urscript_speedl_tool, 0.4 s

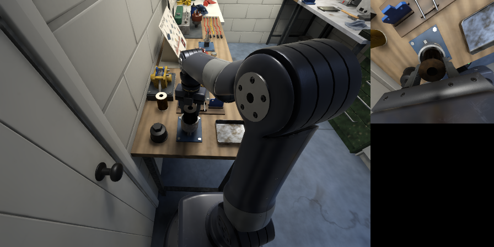R 21 468 437, 0 100 -1, 97 -1 -26, 54. Base. Camera 596, 0 78 62, 100 0 0

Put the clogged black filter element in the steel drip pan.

speedl(in_tool([0.003, 0.038, -0.167, 0.00, 0.01, 0.09]), a=5)
rq_move(152)
set_base([0.000, 0.000, 0.000])
